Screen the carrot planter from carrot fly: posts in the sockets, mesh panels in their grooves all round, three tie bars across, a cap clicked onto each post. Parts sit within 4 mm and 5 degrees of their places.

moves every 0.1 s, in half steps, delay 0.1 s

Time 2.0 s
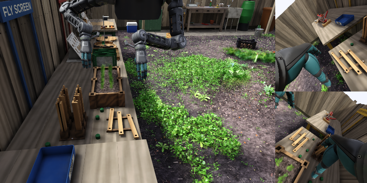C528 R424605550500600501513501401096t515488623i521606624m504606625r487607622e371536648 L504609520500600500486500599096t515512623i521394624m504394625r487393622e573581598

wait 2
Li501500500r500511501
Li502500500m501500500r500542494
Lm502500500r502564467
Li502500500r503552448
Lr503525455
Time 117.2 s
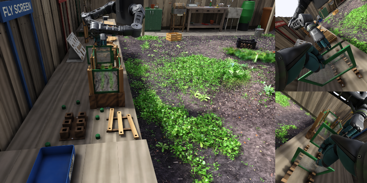C528 R420631738501600493513493401028t515525624i524568625m506568625r490540566e360575837 L413617702499600509513509401000t516461624i524448625m506448625r490457556e499578690

R491524498500502500500 L500440500498480499500
R491534498t500505500m500496500 L500406500497470500500e526464485
R496536499498502499500t500504500i500496500m500496500 L500390500498464499500e530458484
R497534500t500504500i500496500m500496500 L500378500498460499500e529456485
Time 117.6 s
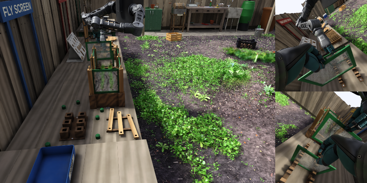C528 R418637738501600493512492401018t516531624i524564625m506564625r490540566e361578838 L413601702498600507531507405000t516461624i524448625m506448625r490457556e503572688

R500528500t499504500m500496500 L500378500500460500500e522458487
R500514500t499504500i500496500m500496500 L500378500500460500500
Rt500504500i500496500m500496500 L501380496500460500500
Rt500505500i500496500m500496500 L501388487498458499500
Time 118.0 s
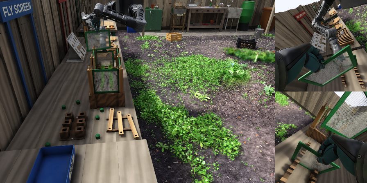C528 R418641738501600492512492401009t515535624i524559625m506559625r490540566e362580838 L413577702496600506556507417000t516461624i524448625m506448625r490457556e507563685

Rt500505500i500496500m500496500 L501400474499458502500
Rt500505500i500496500m500496500 L501420453499458502500
Rt500500499i500496500m500498500 L501438432499460502500
Rt501509497i499497499m500496498 L500460409500460500500
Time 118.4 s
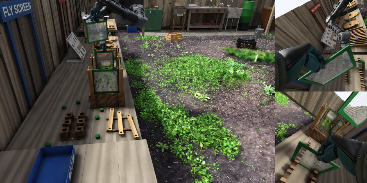C528 R418641738501600492512492401003t515538625i524556626m506556626r490540566e362580838 L413560693495600503577506436000t516461624i524448625m506448625r490457556e508557684

R500496500t503528487i497488495m499488494r500500498 L500476394500458500500
R500474500t506543474i495481490m499481488r500500497 L501488384499458502500e511484499
R500448500t508546470i495477488m499478486 L500492381499460502500e506486500
R500426500r500500497 L499494380500460503500e498484499
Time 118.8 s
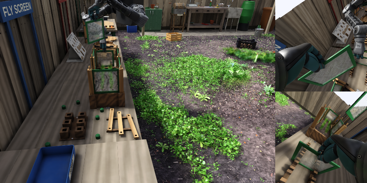C528 R418636738501600492512492401000t515541624i526554625m505555625r490540563e361577838 L413556671493600502592507461000t516461624i524448625m506448625r490457556e509554684

R501414498t507544470m499478486r500500497 L499496380500460503500
R505398491502500501500i494477487 L500494378499460502500
R507390482r500501497e492436469 L500494378499460502500
R511382475 L498494381499460502500
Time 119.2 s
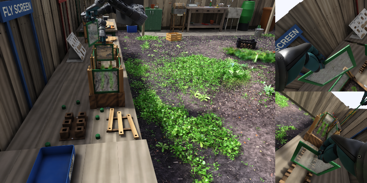C528 R419617736501600492512492401000t515542624i524555625m506555625r490540560e359567835 L413555647492600500599508488000t516461624i524448625m506448625r490457556e506551684

R511382472 L498494387497462503500
R514382472t507543471r500501498 L498496411497470503500t506456472
R514382472 L500496436499480502500
R514382472502498501500e514432459 L498498466499490502500
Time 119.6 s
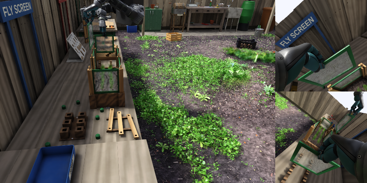C528 R421593730501600492512492401000t515542624i525555625m506555625r490542557e360556827 L413554628491600499599510509000t516461624i524448625m506448625r490457556e499547684

R512382471r500501498e516432463 Le497496500
R512384471e520436465
R512390474e521440470
R510416479
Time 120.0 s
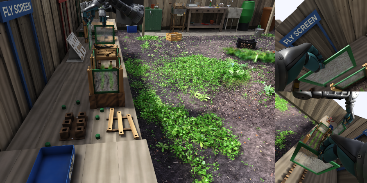C528 R424569724501600493513493401000t515542624i525555625m506555625r490543555e363542820 L413554626490599498599510510000t516461624i524448625m506448625r490457556e498546684

R508438485
R505464491
hold
hold
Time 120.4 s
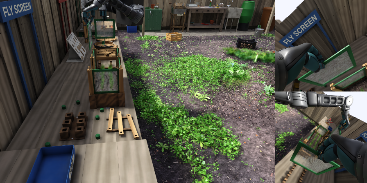C528 R425561722501600493513493401000t515542624i525555625m506555625r490543555e366538817 L413554626490599498599510510000t516461624i524448625m506448625r490457556e498547684

hold
hold
B501501500
B504507500
B510518500
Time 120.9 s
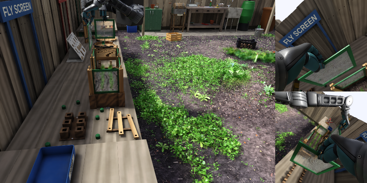C528 R425561722501600493513493401000t515542624i525555625m506555625r490543555e366538817 L413554626490599498599510510000t516461624i524448625m506448625r490457556e498547683

B517532500
B524543500
B529552500
B531556500
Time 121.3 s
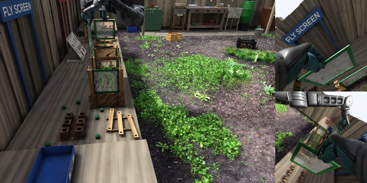C528 R427561708501600493513493401000t515542624i525555625m506555625r490543555e368538799 L415554611490599498599510510000t516461624i524448625m506448625r490457556e500547666

B531557501
B529553501
B526546500
B520536500
